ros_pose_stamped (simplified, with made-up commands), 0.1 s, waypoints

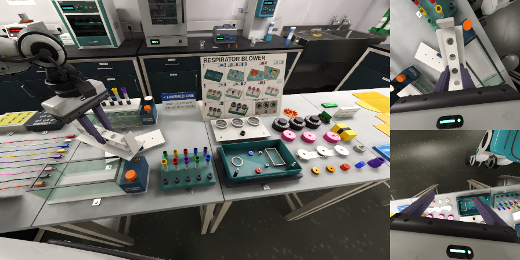R 320 -380 367, 0 0 -100, 0 100 0, 128. L 404 352 178, 1 0 -100, -97 23 -1, 30. Base. Head 9 46. Camera 150 13 516, 69 11 -71, 16 -99 0
right_pose: {position: {x: 0.3201, y: -0.3798, z: 0.3667}, orientation: {x: 0.000, y: -1.000, z: -0.001, w: 0.000}}
right_gripper: {position: 0.1280}
left_pose: {position: {x: 0.4036, y: 0.3518, z: 0.1779}, orientation: {x: -0.622, y: 0.783, z: -0.004, w: 0.007}}
left_gripper: {position: 0.0297}
base: {forward: 0.0000, left: 0.0000, turn_left: 0.000}
head: {pan: 0.158, tilt: 0.796}

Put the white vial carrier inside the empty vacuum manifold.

right_pose: {position: {x: 0.3200, y: -0.3799, z: 0.3667}, orientation: {x: 0.000, y: -1.000, z: 0.000, w: 0.000}}
left_pose: {position: {x: 0.3515, y: 0.3880, z: 0.1669}, orientation: {x: -0.719, y: 0.695, z: 0.002, w: -0.001}}
left_gripper: {position: 0.0246}
base: {forward: -0.0002, left: 0.0000, turn_left: 0.000}
head: {pan: 0.172, tilt: 0.795}
